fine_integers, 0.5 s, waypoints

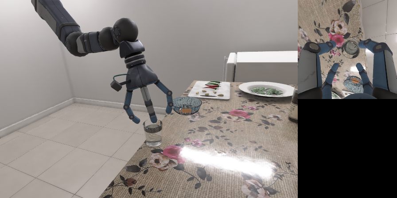R 575 -157 100, 30 -8 -95, -47 86 -22, 82, tips 0 -49 147, 49 0 147, 0 49 147, -49 0 147. Camera 789 -599 334, -42 84 -35, 90 42 -7
57475,-15736,10038,-7391,27662,-2258,8182,0,-4926,14674,4857,-1,14676,8,4856,14676,-4857,3,14676

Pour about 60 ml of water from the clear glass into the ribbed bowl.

57413,-15967,8014,-7396,27664,-2246,7391,0,-4426,14674,4357,-1,14676,8,4356,14676,-4357,3,14676
